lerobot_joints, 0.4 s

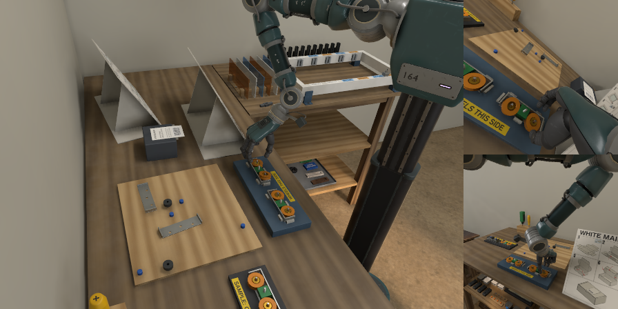R joints 30 93 -110 131 -26 -59 134, 203 -366 72, 0 0 -100, 87 -49 0, 46, tips 15 16 124, 24 77 125, 6 78 125, -10 41 64, -22 40 58. Torso joints 884. Base. Camera 968 119 754, -63 -49 -60, -64 77 4
{"j1.pos": 29.9, "j2.pos": 92.7, "j3.pos": -109.6, "j4.pos": 130.7, "j5.pos": -25.8, "j6.pos": -59.1, "j7.pos": 134.3, "grip.pos": 48, "thumb_x.pos": 14.8, "thumb_y.pos": 16.1, "thumb_z.pos": 124.3, "index_x.pos": 23.7, "index_y.pos": 77.1, "index_z.pos": 125.3, "middle_x.pos": 5.7, "middle_y.pos": 77.9, "middle_z.pos": 124.9, "ring_x.pos": -9.8, "ring_y.pos": 40.9, "ring_z.pos": 64.1, "little_x.pos": -21.9, "little_y.pos": 40.0, "little_z.pos": 57.7, "t1.pos": 883.7, "forward.pos": 0.0, "left.pos": 0.0, "turn_left.pos": 0.0}

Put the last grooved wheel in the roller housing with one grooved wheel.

{"j1.pos": 31.9, "j2.pos": 86.6, "j3.pos": -105.9, "j4.pos": 135.7, "j5.pos": -17.3, "j6.pos": -68.2, "j7.pos": 127.0, "grip.pos": 48, "thumb_x.pos": 14.9, "thumb_y.pos": 16.0, "thumb_z.pos": 124.3, "index_x.pos": 23.7, "index_y.pos": 77.1, "index_z.pos": 125.2, "middle_x.pos": 5.7, "middle_y.pos": 77.9, "middle_z.pos": 124.9, "ring_x.pos": -9.8, "ring_y.pos": 39.8, "ring_z.pos": 65.7, "little_x.pos": -21.9, "little_y.pos": 40.0, "little_z.pos": 58.7, "t1.pos": 883.7, "forward.pos": -0.1, "left.pos": 0.0, "turn_left.pos": 0.0}
